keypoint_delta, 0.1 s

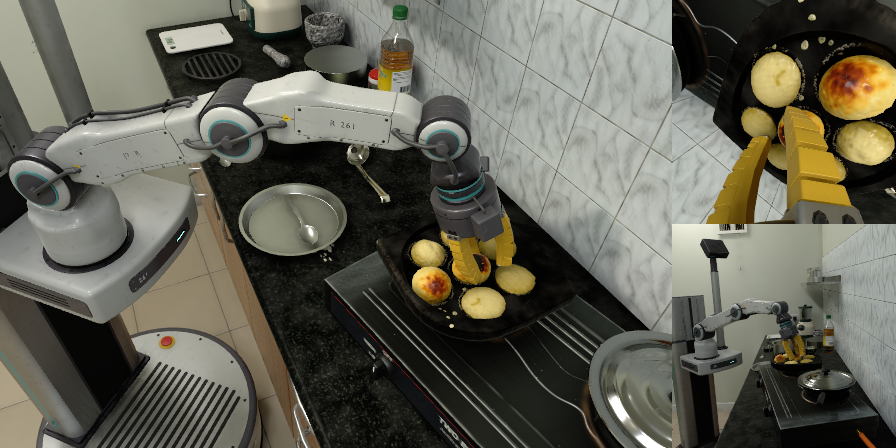R 226 581 538, 37 93 -7, -91 38 17, 35. Camera 758, 0 68 73, 100 -1 0

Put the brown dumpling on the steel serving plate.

R499496500496502501504499500
